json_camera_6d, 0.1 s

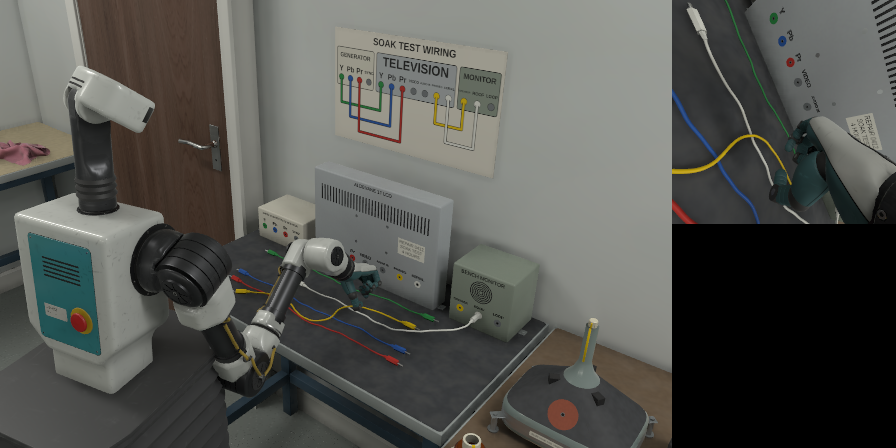R 73 196 1591, 37 88 31, 36 -44 82, 16, tips 17 25 107, 17 68 108, 6 44 74, -10 40 66, -21 39 60. Base. Camera 1703, 0 -90 -44
{"arm": {"position": [0.073, 0.196, 1.591], "rotation": [-0.855, 0.191, 0.482, 0.363, -0.443, 0.820], "gripper": 0.016, "thumb": [0.017, 0.025, 0.107], "index": [0.017, 0.068, 0.108], "middle": [0.006, 0.044, 0.074], "ring": [-0.010, 0.040, 0.066], "little": [-0.021, 0.039, 0.060]}, "base": [0.000, 0.000, 0.000]}

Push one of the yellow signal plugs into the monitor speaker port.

{"arm": {"position": [0.112, 0.204, 1.576], "rotation": [-0.823, 0.235, 0.518, 0.386, -0.439, 0.812], "gripper": 0.016, "thumb": [0.017, 0.025, 0.106], "index": [0.017, 0.069, 0.108], "middle": [0.006, 0.044, 0.074], "ring": [-0.010, 0.040, 0.066], "little": [-0.021, 0.039, 0.060]}, "base": [0.000, 0.000, 0.000]}
